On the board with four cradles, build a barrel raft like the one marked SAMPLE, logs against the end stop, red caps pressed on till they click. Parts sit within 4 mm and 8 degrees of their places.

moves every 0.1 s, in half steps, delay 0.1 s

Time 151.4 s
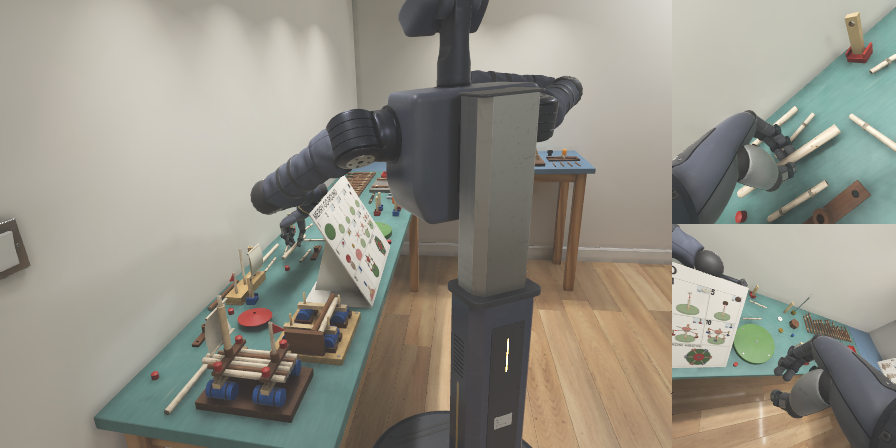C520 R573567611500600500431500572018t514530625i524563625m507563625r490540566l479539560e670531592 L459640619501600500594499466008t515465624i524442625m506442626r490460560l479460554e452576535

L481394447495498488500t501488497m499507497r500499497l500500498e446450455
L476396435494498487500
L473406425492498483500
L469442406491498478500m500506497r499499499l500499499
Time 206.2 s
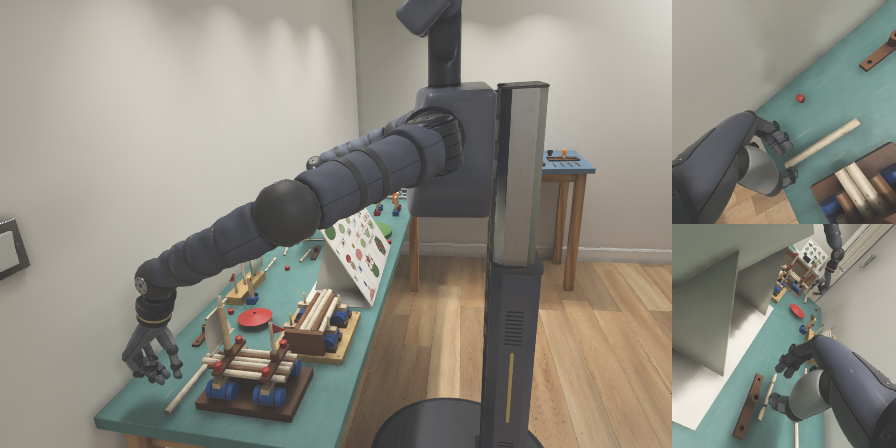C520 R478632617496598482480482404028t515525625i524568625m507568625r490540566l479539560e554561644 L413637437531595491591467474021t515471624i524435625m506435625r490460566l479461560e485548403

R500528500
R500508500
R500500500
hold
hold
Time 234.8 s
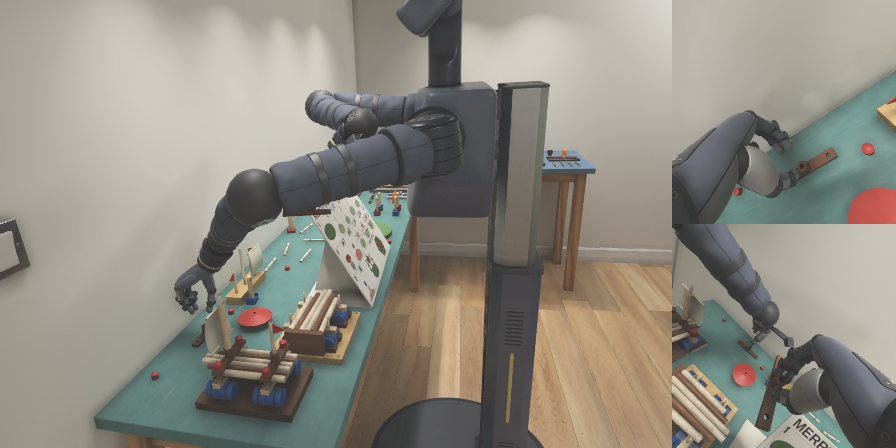C520 R485582503482598501402482505011t515535624i524562626m506560625r490542558l478541553e491533575 L412636499501600500598499478027t515474624i524432626m506431625r490459566l479461560e469549430

R508622479499524501500e504650448
R505624493499520499500e522662477
R503612500500516500500t502507498m501499500e532634493
R503596500500512500500e534606499
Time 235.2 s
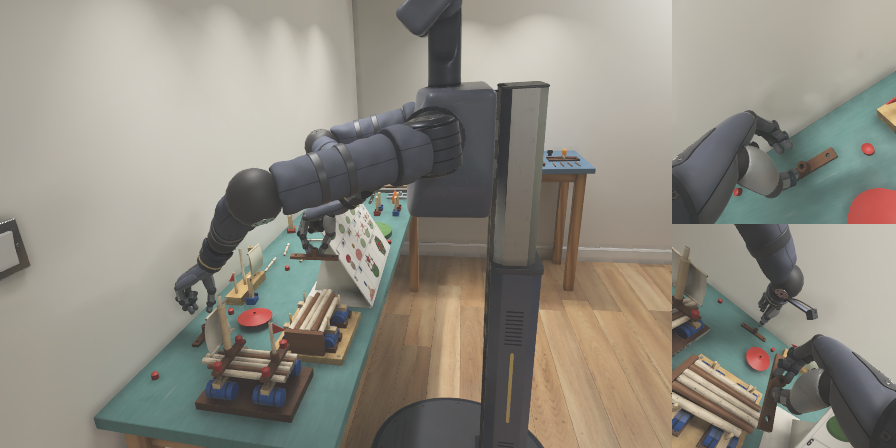C520 R487608499483598503404482523011t514534625i524561625m506559625r490542558l478541553e495564567 L412636499501600500598499478027t515474624i524432626m506431625r490459566l479461560e469549430

R501574499500508500500e532580503
R500554500e527558506
R500530503499502501500
hold
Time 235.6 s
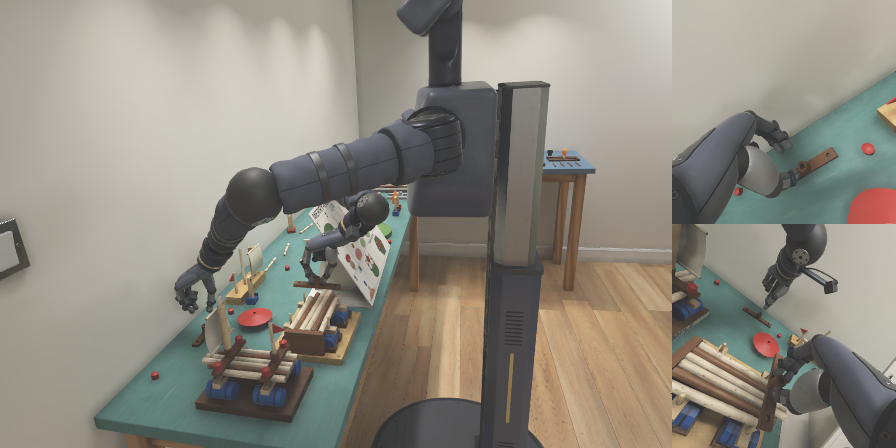C520 R487623499483598505406482528011t514535625i524561625m507560625r490542558l478541553e500577568 L412636499501600500598499478027t515474624i524432626m506431625r490459566l479461560e469549430

hold
hold
hold
R506502500499508496500e499498496
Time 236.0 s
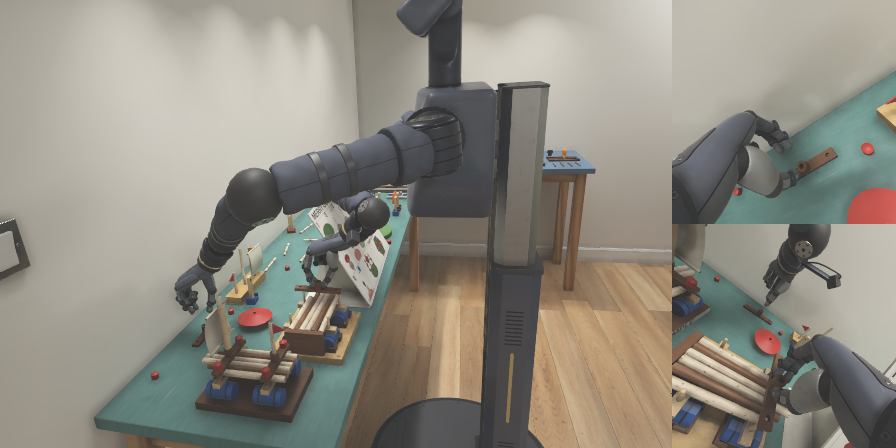C520 R487624499482598504406482528011t514535625i524561625m507560625r490542558l478541553e500577568 L412636499501600500598499478027t515474624i524432626m506431625r490459566l479461560e469549430

R510504502495514491500e495488491
R507502502496510493500e493486493
hold
hold
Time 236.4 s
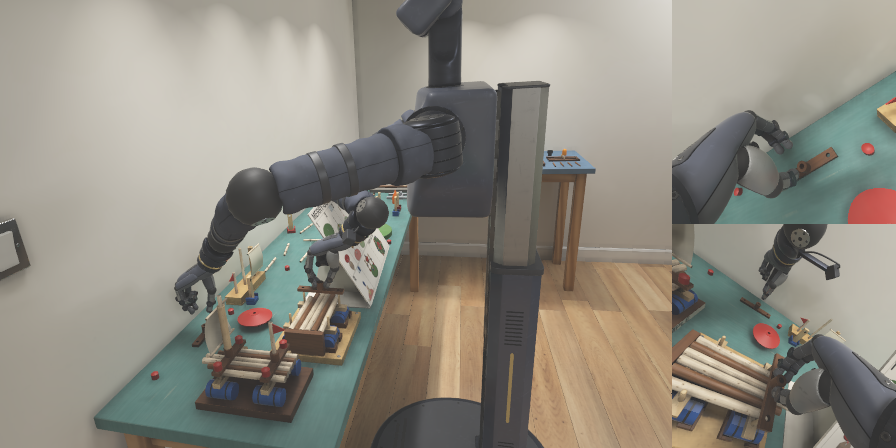C520 R488624500487599503407486535011t514535625i524561625m507560625r490542558l478541553e499575567 L412636499501600500598499478027t515474624i524432626m506431625r490459566l479461560e469549430

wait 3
R501500499
hold
R501500499t503506498
hold
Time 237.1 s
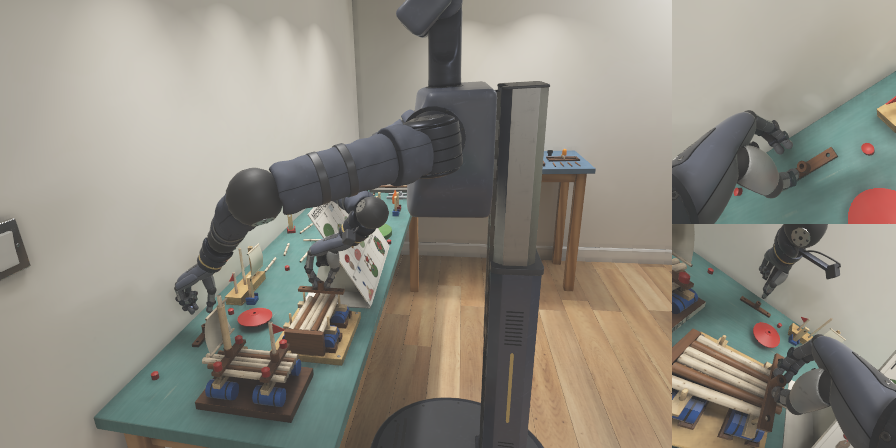C520 R488624499487599503407487535011t515534625i524561625m507560625r490542558l478541553e499575567 L412636499501600500598499478027t515474624i524432626m506431625r490459566l479461560e469549430

hold
R500502503
R500504503500498500500e507512507
R499506501e511520506
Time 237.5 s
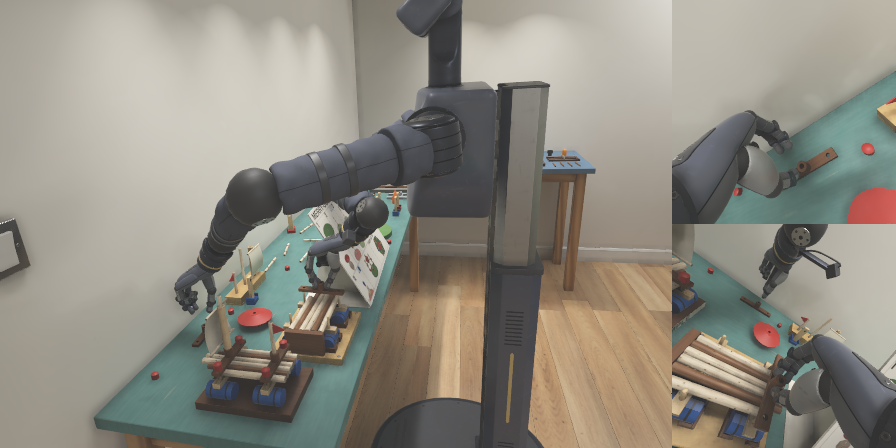C520 R488625499487599503407486535011t516534624i524561625m507559625r490542558l478541553e499576567 L412636499501600500598499478027t515474624i524432626m506431625r490459566l479461560e469549430

R500510500e510520505
R500510500e510518505
R500510500e510516502
Re507510502
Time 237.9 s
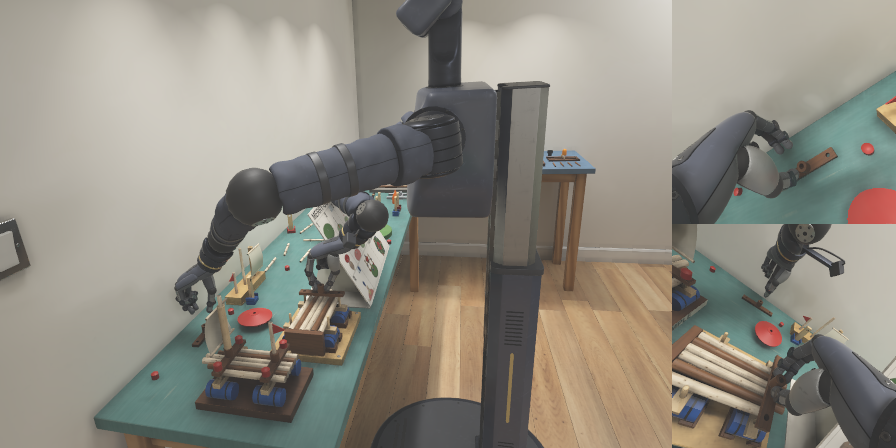C520 R488627499487599503407487534011t516535624i524561626m507560625r490542558l478541553e502580568 L412636499501600500598499478027t515474624i524432626m506431625r490459566l479461560e469549430

R501504501
hold
hold
R501498501
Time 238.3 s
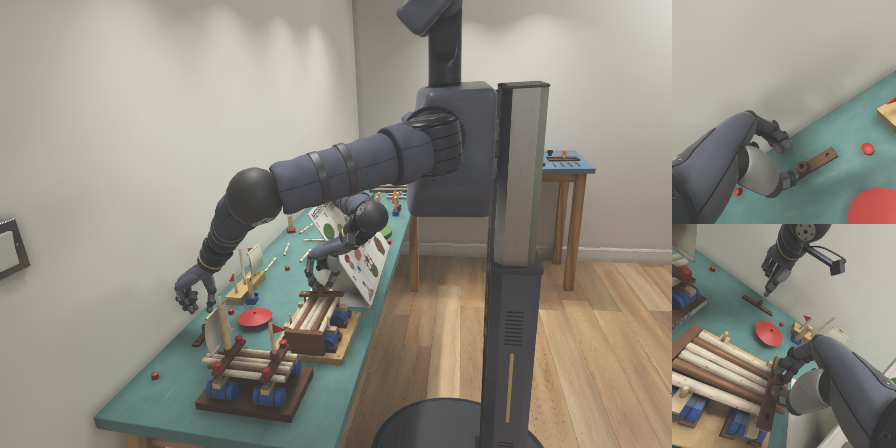C520 R488627499487599503407487534011t516535624i524562626m507560625r490542558l478541553e502581568 L412636499501600500598499478027t515474624i524432626m506431625r490459566l479461560e469549430

R501494501
R500492500t500505499e490484498
R500492500e488480495
R500494500
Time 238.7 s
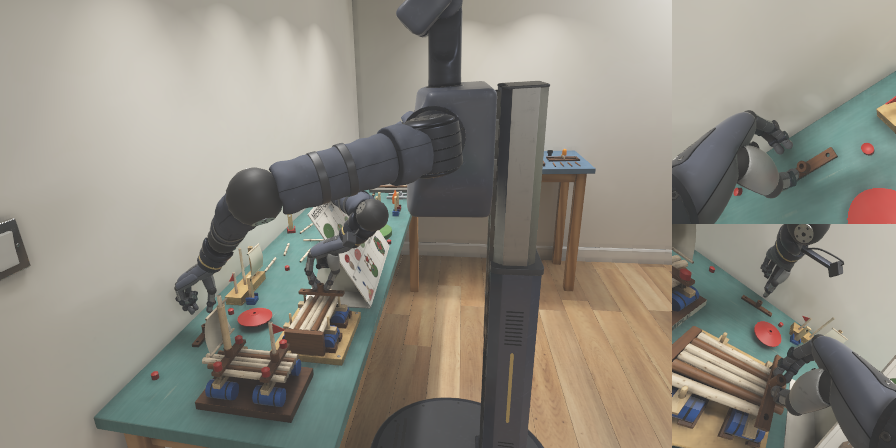C520 R488625500487599503407487534011t515534624i524561626m507560625r490542558l478541553e501579568 L412636499501600500598499478027t515474624i524432626m506431625r490459566l479461560e469549430

hold
hold
hold
R501500501501498501500
R501500501501496501500e504506504
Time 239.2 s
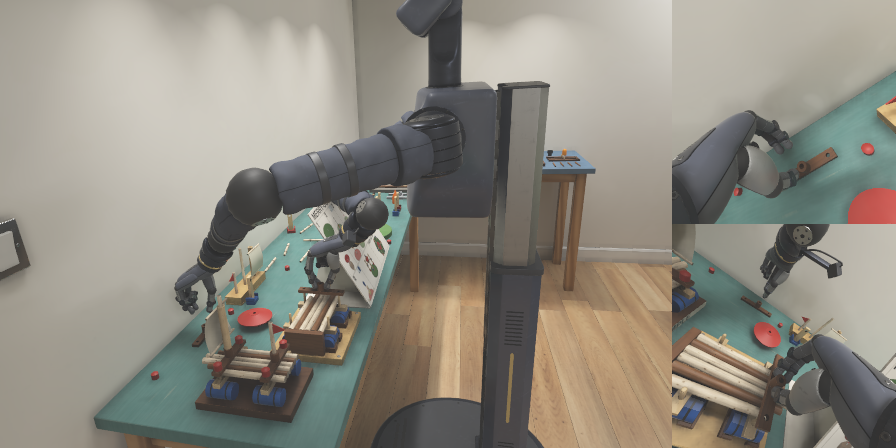C520 R488625500486599503407486534011t515534624i524561626m507559625r490542558l478541553e501578568 L412636499501600500598499478027t515474624i524432626m506431625r490459566l479461560e469549430

R500500500500496503500e508512506
Re507512505
R501502501499498501500e507512505
R503506500e510516505
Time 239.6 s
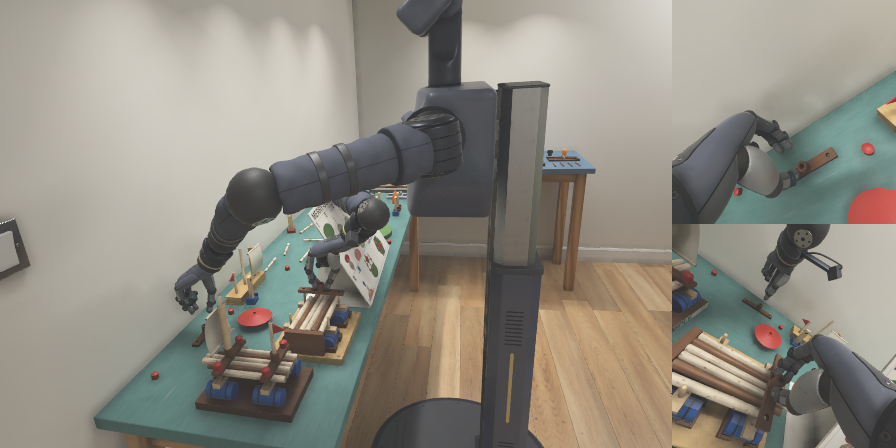C520 R488625500485599503406485532011t515534624i524561626m507559625r490542558l478541553e502580569 L412636499501600500598499478027t515474624i524432626m506431625r490459566l479461560e469549430

R501510499e513518502
R500510500e511516501
Re506510500
hold
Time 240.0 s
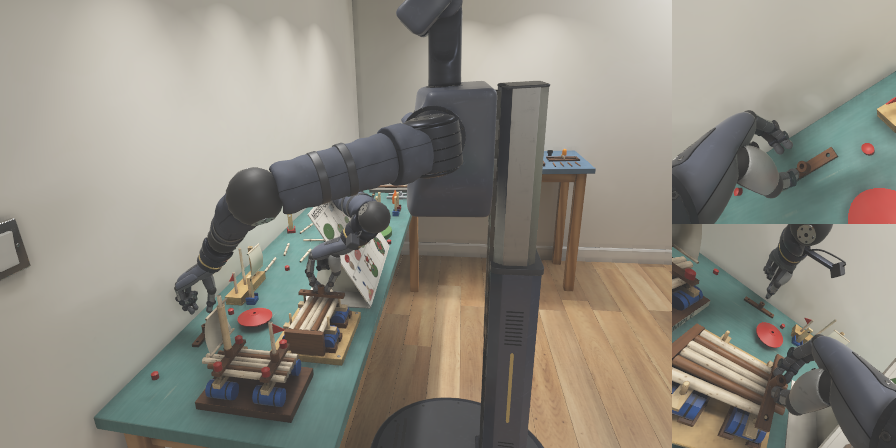C520 R488627500485599502406485531011t515534624i524561626m507559625r490542558l478541553e504584569 L412636499501600500598499478027t515474624i524432626m506431625r490459566l479461560e469549430

hold
hold
R500506500501500499500e506508500
R499514501500500497500e513518502
R499514501e514520504
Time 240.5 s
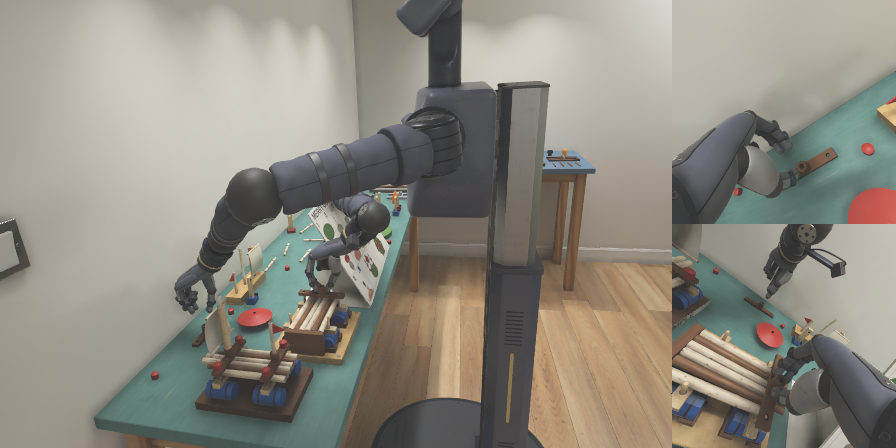C520 R488628500486599503406485531011t515534624i524561626m507559625r490542558l478541553e506586570 L412636499501600500598499478027t515474624i524432626m506431625r490459566l479461560e469549430

R500512500t501505499i499496499e513516502
Rt500502500i500499500e508510500
R500502500t500499500i500501500m500501500
Rt500498500i500502500m500502500
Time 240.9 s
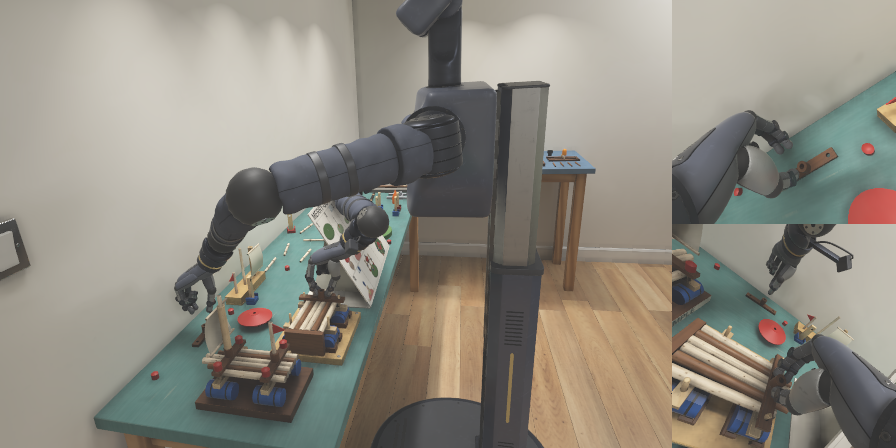C520 R488630500486599503406486532012t515534625i524561626m507559625r490542558l478541553e507588570 L412636499501600500598499478027t515474624i524432626m506431625r490459566l479461560e469549430

Rt500496500i500503500m500504500
Ri500503500m500504500
Rt500497500i500502500
Rt500497500
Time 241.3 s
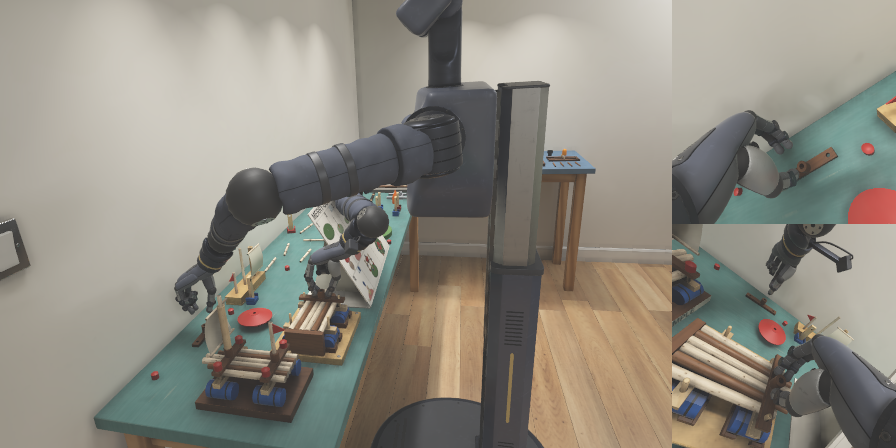C520 R488630500486599502406486532018t515531625i524565626m507563625r490542558l478541553e507588570 L412636499501600500598499478027t515474624i524432626m506431625r490459566l479461560e469549430

hold
hold
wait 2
Rt501498500e485478495
Re469456493
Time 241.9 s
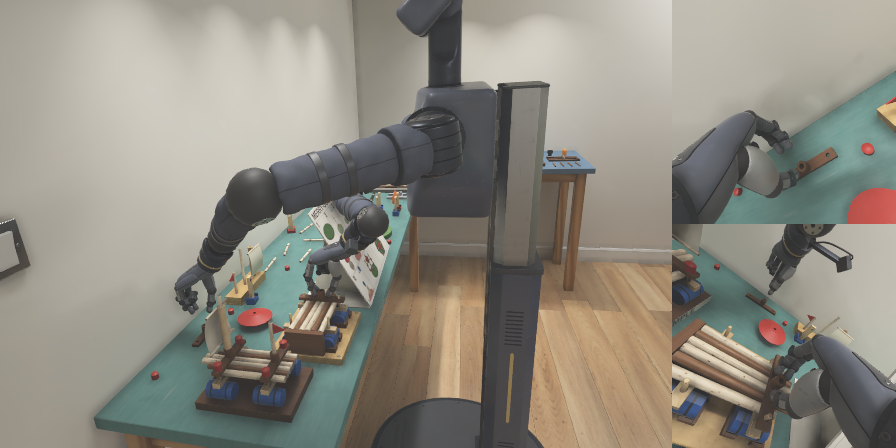C520 R488630500486599502406486532020t515529624i524565626m507564625r490542558l478541553e506586570 L412636499501600500598499478027t515474624i524432626m506431625r490459566l479461560e469549430

Re465446488
R500500500t500499500e467444487
Rt500500501e472450484
Rt500501500
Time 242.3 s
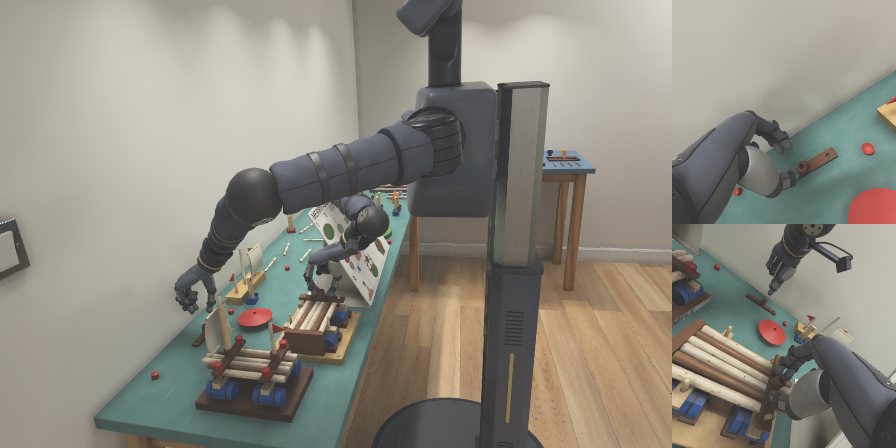C520 R488630500486599502406486532021t515529624i524565626m507564625r490542558l478541553e499575567 L412636499501600500598499478027t515474624i524432626m506431625r490459566l479461560e469549430

hold
hold
hold
R503476500
R501450501e502504511
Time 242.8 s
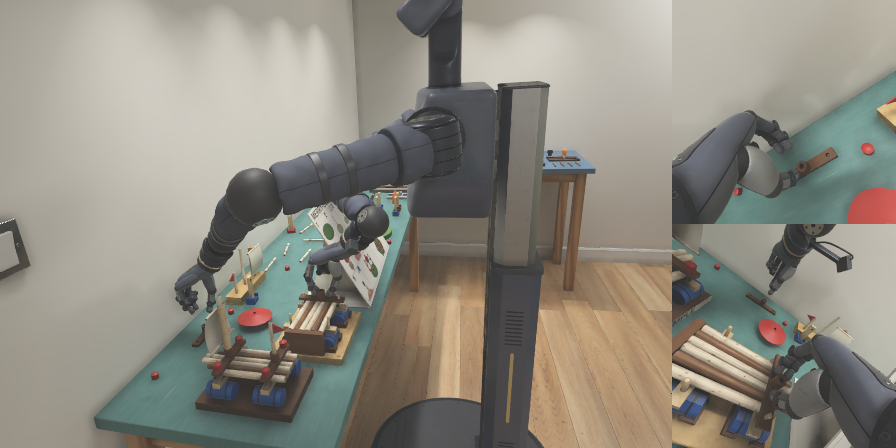C520 R488630500486599503406486532020t515529624i524565626m507564625r490542558l478541553e498574567 L412636499501600500598499478027t515474624i524432626m506431625r490459566l479461560e469549430

R482428513499496493500r500499503l500500502e504504531
R461416525498492486500i500499500r500498503e490472552
R443410535497490484500r500499503l501498503e477432561
R436406536495488483500r500500502l501498503e471390567
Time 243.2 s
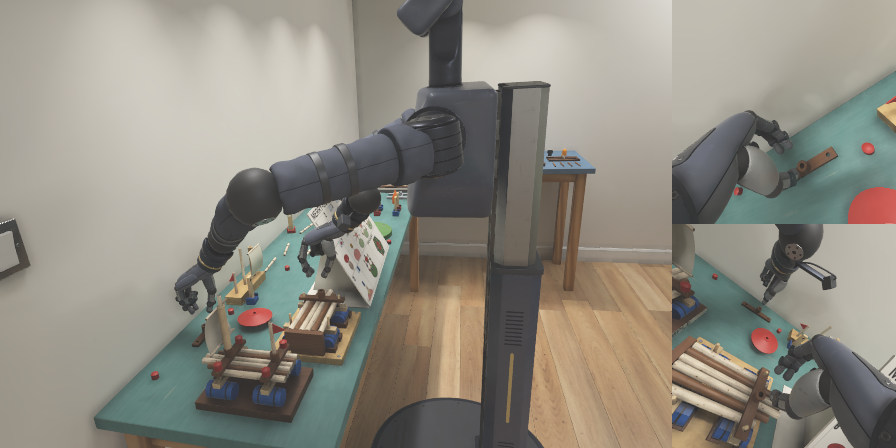C520 R483613503493600501404493528020t515530624i524565626m507564625r490541561l478541555e496567577 L412636499501600500598499478027t515474624i524432626m506431625r490459566l479461560e469549430

R436404536494488481500r500500502l500499502e478372565
R436404536495488480500r500500502l500500502e494398562
R436408539498486480500r500500502l500500502
R434414546498486480500r500500502
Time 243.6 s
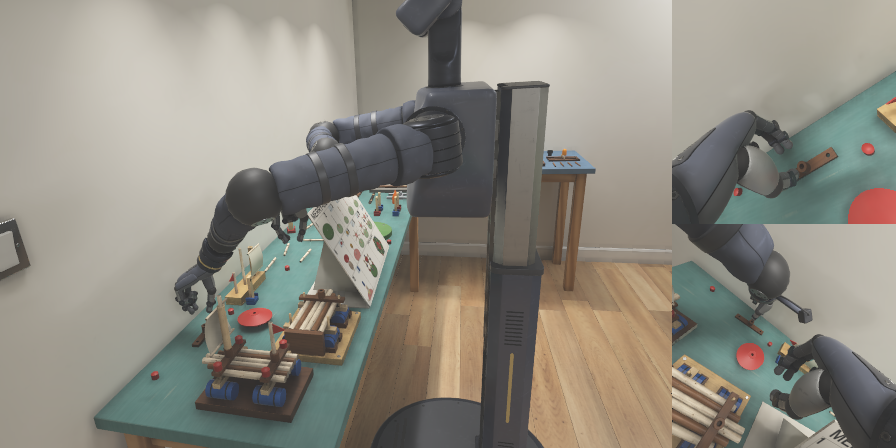C520 R469592511508600497402508518020t516530624i524564626m507564625r490541563l478540558e494545590 L412636499501600500598499478027t515474624i524432626m506431625r490459566l479461560e469549430

R431426557497484479500
R430442569498482480500r500499501
R447468588499480484500r500499501
R473490605500478492500
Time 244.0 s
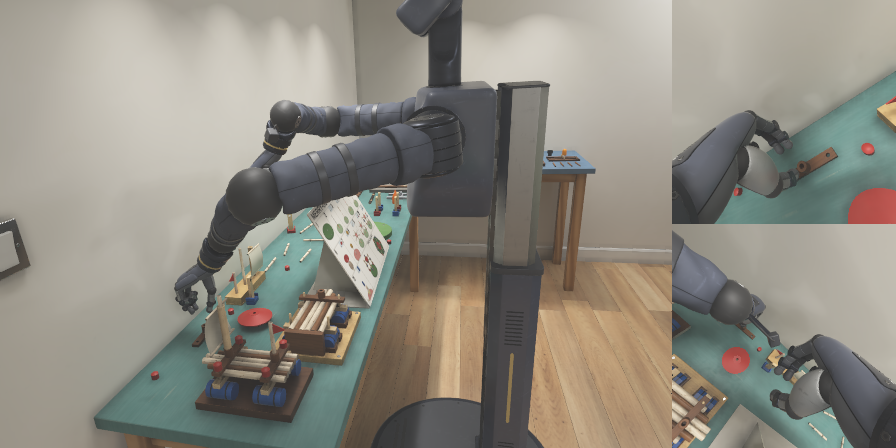C520 R455577525523597498403523505020t516530624i524564626m507564625r490540565l478539559e498539601 L412636499501600500598499478027t515474624i524432626m506431625r490459566l479461560e469549430

R511500611500480503500e556504601
R543500607499482514500e572512607
R563498602499484520500e587528605
R573498596499486520500e604524606
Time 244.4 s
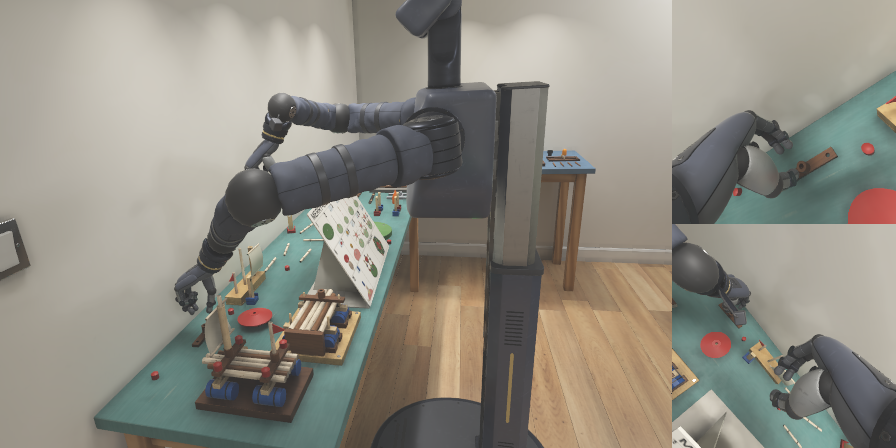C520 R458576549519598501402519491020t516530624i524564626m507564625r490540566l478539559e513543624 L412636499501600500598499478027t515474624i524432626m506431625r490459566l479461560e469549431

R572502589499488520500
R565498578498488518500
R554500559498490513500
R536500540498494510500
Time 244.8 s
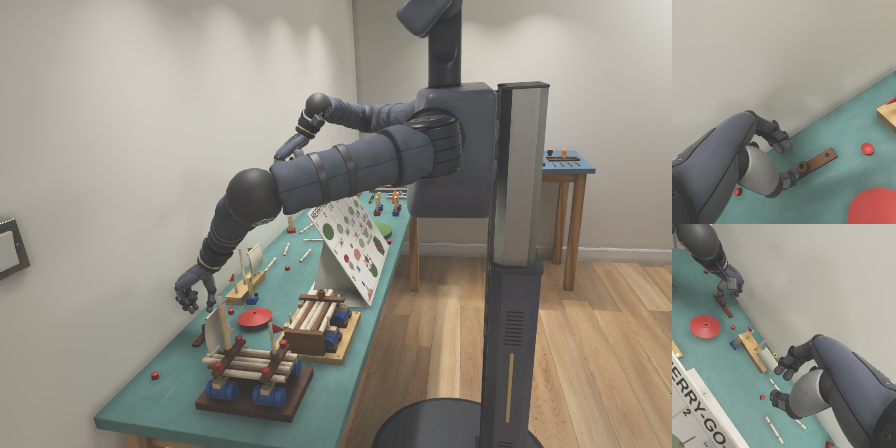C520 R473577568503600501402503481020t516530624i524564626m507564625r490540566l478539559e538546641 L412636499501600500598499478027t515474624i524432626m506431625r490459566l479461560e469549430

R517500519
hold
hold
hold
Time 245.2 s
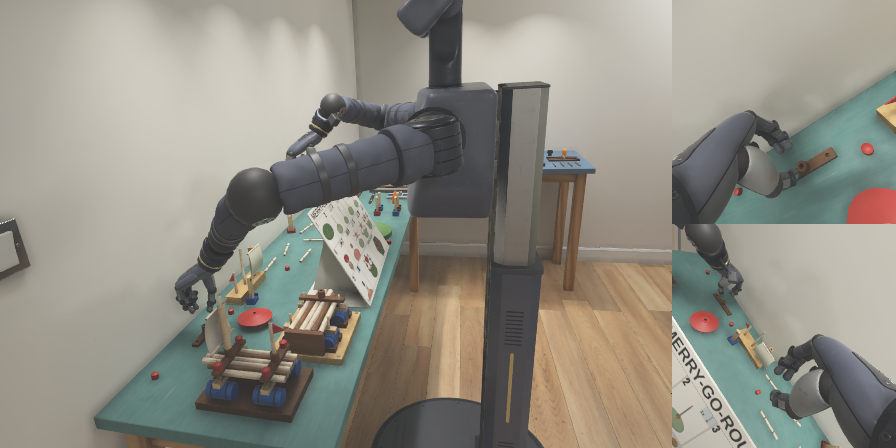C520 R477577571500600500402500479020t516530624i524564626m507564625r490540566l478539559e543546643 L412636499501600500598499478027t515474624i524432626m506431625r490459566l479461560e469549430

R501500501 L503514497501498501500
R501500501 L507530496
L504548496
L501556499t500495500i500505500m500505500
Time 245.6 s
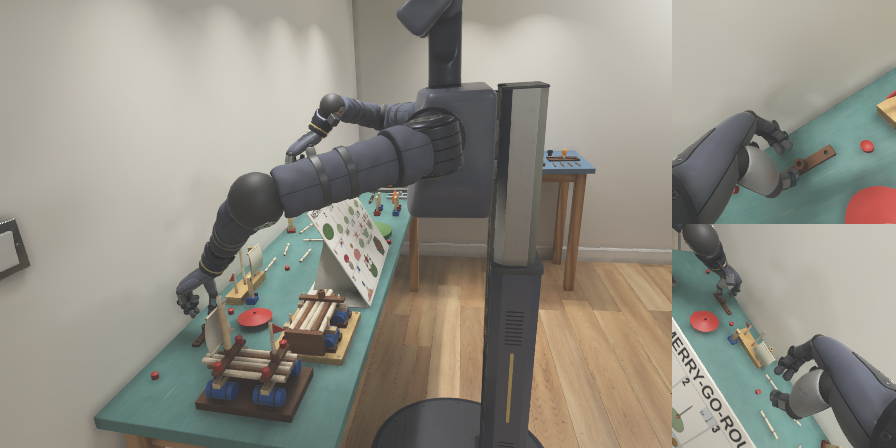C520 R477577571500600500402500480020t516530624i524564626m507564625r490540566l478539559e543546643 L413641499500600500598500479027t515474624i524432626m506431625r490459566l479461560e469553431

L500544500i500506500
L500524500t500495500i500506500m500506500
Lt500496500i500506500m500506500
L500502500t500496500i500506500m500506500
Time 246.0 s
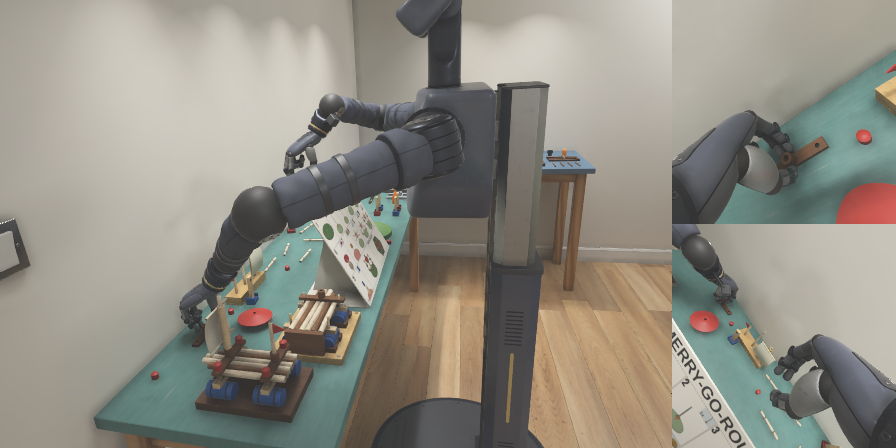C520 R476577571500600500402500480020t516530624i524564626m507564625r490540566l478539559e543546643 L413649498500600500598500479017t515470624i524438626m506437626r490459566l479461560e470558432

Lt500496500i500506500m500506500
Lt500501500i500502500m500506500
Lt500496499i499503499m500502499
Lt501492498i499504498m500502498r500500497l500500498
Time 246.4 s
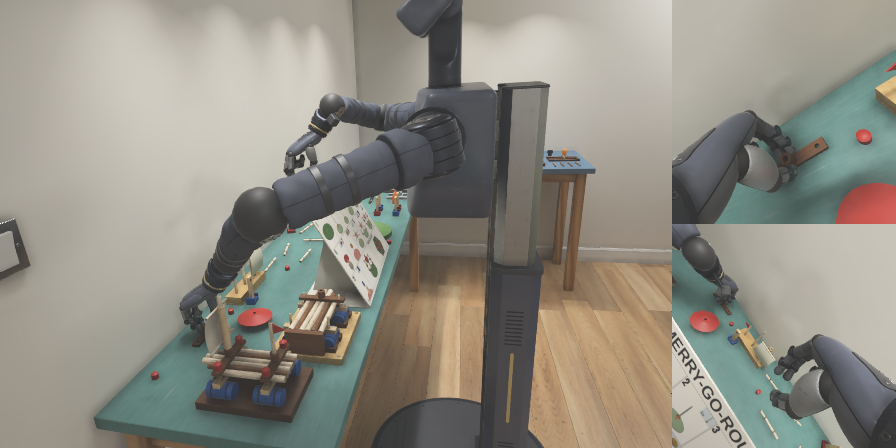C520 R476577571500600500402500480020t516530624i524564626m507564625r490540566l478539559e543546643 L412649499500600501598500479012t515470625i524442626m507442626r490459566l479461560e470558433

Ll501500497
Lt501490498i500504499m500503499r500500497
L500496500i499505499r500500497l501500497
L500476500t500492498m499504499r500500497e496478498
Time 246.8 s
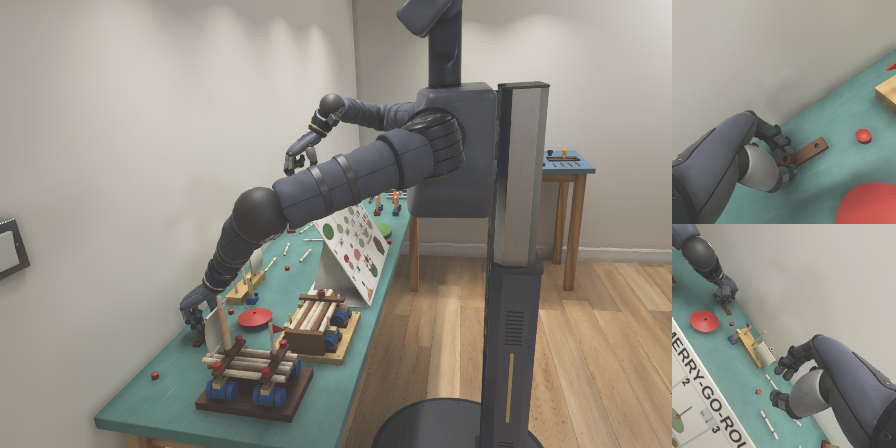C520 R476577571500600500402500480020t516530624i524564626m507564625r490540566l478539559e543546643 L413649498500600500598500479011t515468625i524442626m507441626r490460563l479461557e470558432

L506452500500504500500
L527430506500516500500m499505498r500499497l500499498
L553422508499530499500
L579420512499544499500
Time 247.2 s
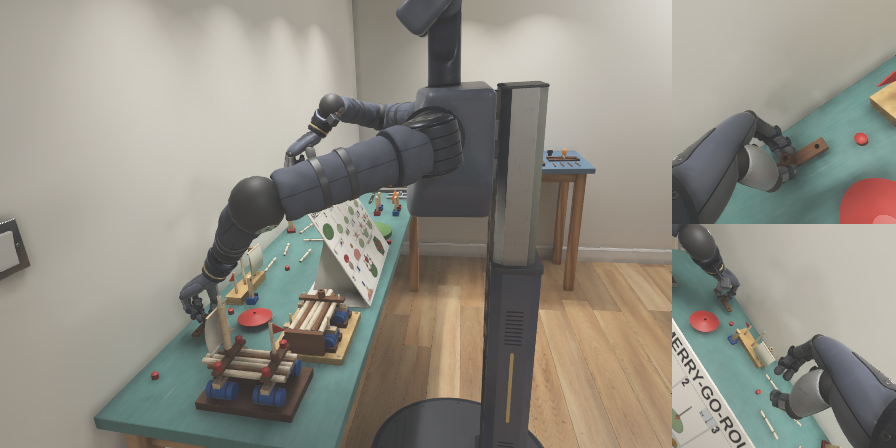C520 R476577571500600500402500480020t516530624i524564626m507564625r490540566l478539559e543546643 L417637499500600500596500470010t515468625i524442626m506442626r490459560l479460554e470548426

L596426513500556500500e520438447
L603436512501562499500t501492498m500504498r500499499l500499499
L602450508500566497500
L596470496500566497500e526466460
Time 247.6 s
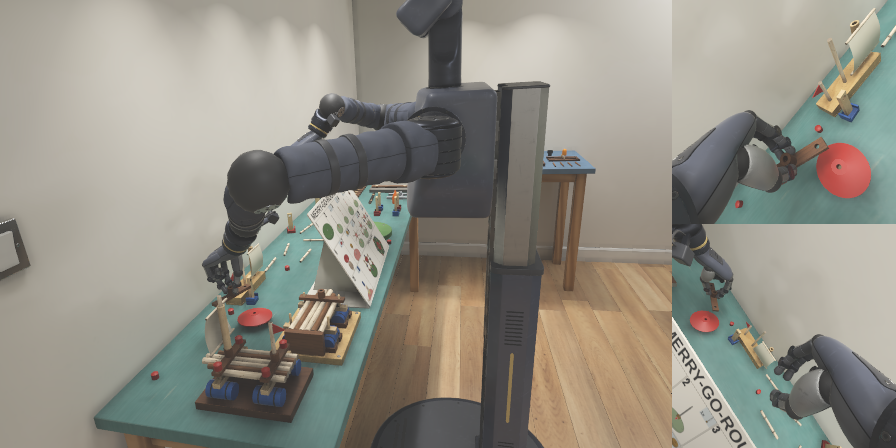C520 R476577571500600500402500480020t516530624i524564626m507564625r490540566l478539559e543546643 L437622502500600500575500434010t515468625i524442626m506442626r490458558l479459553e475536415

L590490486500566497500e529488458
L581500476499564499500e527490462
L574500466499562499500e526478469
L570500455500558497500e533482459
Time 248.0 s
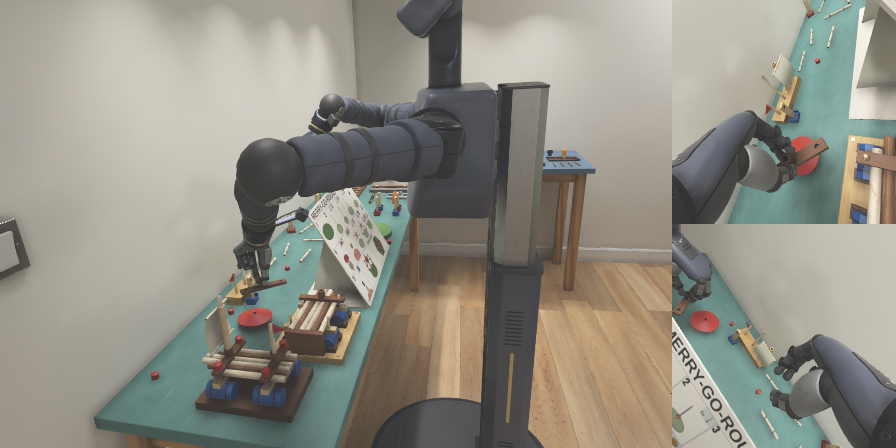C520 R476576571500600500402500480020t516530624i524564626m507564625r490540566l478539559e543546643 L456619498500600499535499406010t515468625i524442626m506442626r490458558l478459553e482532406

L571500447500554497500e548514443
L573502437501552499500e561538437
L576506423499552499500
L568510426499546499500
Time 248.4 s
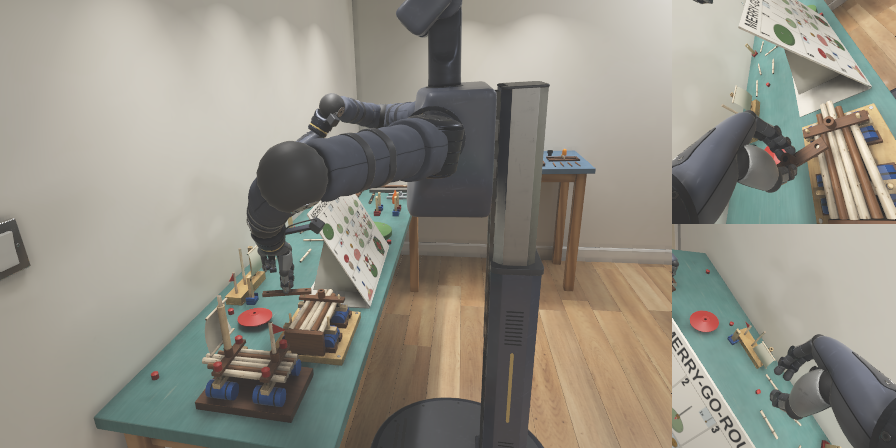C520 R476577571500600500402500480020t516530624i524564626m507564625r490540566l478539559e543546643 L472620485500600499495499400010t515468625i524442626m506442626r490458558l478459553e494537393

L546522450500532497500
L525526474500518497500
L509516489499508499500
L502506496
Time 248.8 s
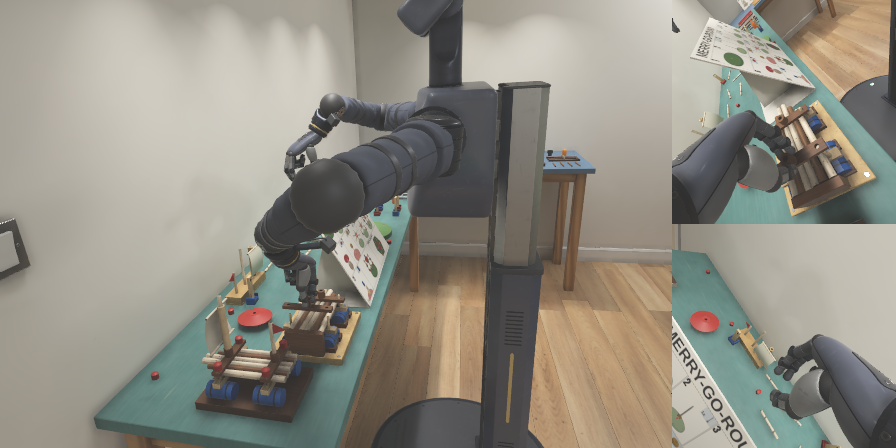C520 R477577571500600500402500480020t516530624i524564626m507564625r490540566l478539559e543546643 L481624476500600499474499403010t515468625i524442626m506442626r490458558l478459553e500539389

hold
hold
L500502500501500499500
L497506500503498497500
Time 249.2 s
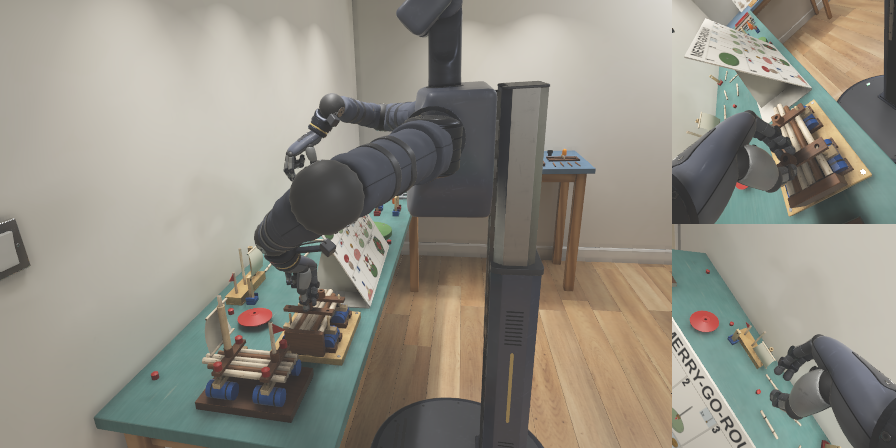C520 R477577571500600500402500480020t516530624i524564626m507564625r490540566l478539559e543546643 L481624475500600499473499404010t515468625i524442626m506442626r490458558l478459553e500540389

L497508500
L500510500
L500512500
L500512500
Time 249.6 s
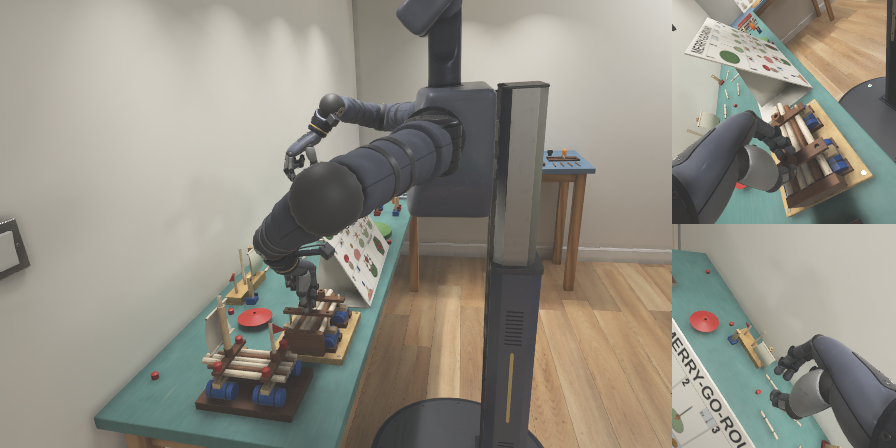C520 R476577571500600500402500480020t516530624i524564626m507564625r490540566l478539559e543546643 L481626475502600500474500403010t515468625i524442626m506442626r490458558l478459553e499540390

hold
L500502500
hold
hold
L500506500503502500500
